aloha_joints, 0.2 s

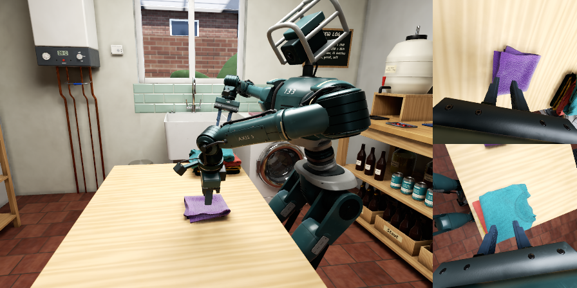R joints 112 80 -93 144 -79 78 -19, 312 -216 1010, 25 26 -93, 97 -12 22, 34. L joints 105 61 -120 106 111 -58 34, 436 238 879, 0 -37 -93, -1 -93 37, 24. Torso joints 356. Base. Camera 522 937 1230, -15 -95 -26, -99 15 1
[1.828, 1.071, -2.087, 1.849, 1.934, -1.020, 0.594, 0.22, 1.949, 1.394, -1.618, 2.513, -1.387, 1.363, -0.334, 0.31, 0.356, 0.000, 0.000, 0.000]

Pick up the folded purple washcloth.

[1.854, 0.996, -2.100, 1.874, 1.865, -1.040, 0.721, 0.22, 1.949, 1.395, -1.618, 2.513, -1.387, 1.363, -0.335, 0.31, 0.356, 0.000, 0.000, 0.000]
